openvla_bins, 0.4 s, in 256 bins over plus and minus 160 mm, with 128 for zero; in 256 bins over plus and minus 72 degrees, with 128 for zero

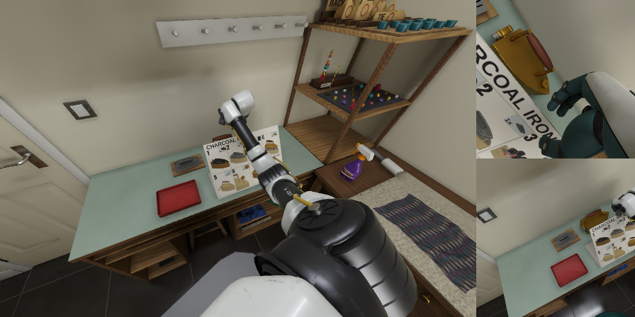R 18 -128 798, 33 64 70, -52 -49 70, 34, tips 15 23 124, 24 72 125, 6 72 125, -10 40 66, -22 39 59. Base. Camera 761, 0 -70 -72

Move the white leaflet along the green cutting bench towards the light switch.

134 139 139 128 128 128 96 128 125 128 128 130 128 128 128 128 128 128 129 128 128 129 128 128 128
